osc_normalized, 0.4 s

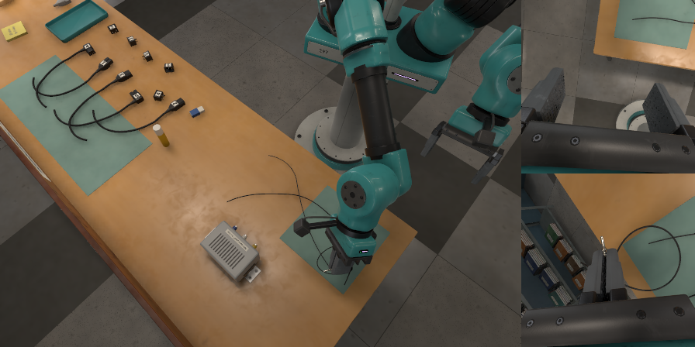R 859 123 123, 57 11 -81, -62 -59 -52, 2. L 588 248 217, 52 -4 -85, -29 -95 -12, 94. Camera 1026 49 797, -38 -22 -90, -44 90 -4

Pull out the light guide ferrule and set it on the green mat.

[-0.010, 0.213, -0.078, 0.202, -0.234, -0.159, 0.92, 0.000, 0.000, 0.000, 0.000, 0.000, 0.000, -1.00]
